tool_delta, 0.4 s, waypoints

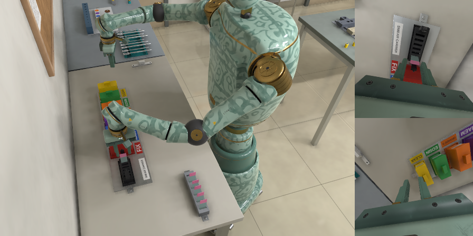R -316 860 1231, 0 100 0, 4 0 -100, 24. L -212 939 740, 1 100 -1, -96 1 -29, 35. Base. Camera 1039, 0 71 70, 100 0 0

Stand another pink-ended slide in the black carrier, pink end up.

R501500500 L551427476500500500507 B500500500
